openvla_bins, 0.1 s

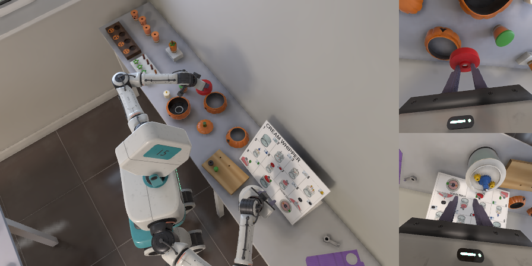R 302 286 1481, 46 4 89, -67 -64 38, 46. L 25 -270 1859, 39 -3 92, -81 -49 32, 33. Base. Camera 2479, -8 -45 -89

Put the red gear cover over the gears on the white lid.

143 138 128 129 131 130 92 135 141 116 129 134 138 54 128 128 128
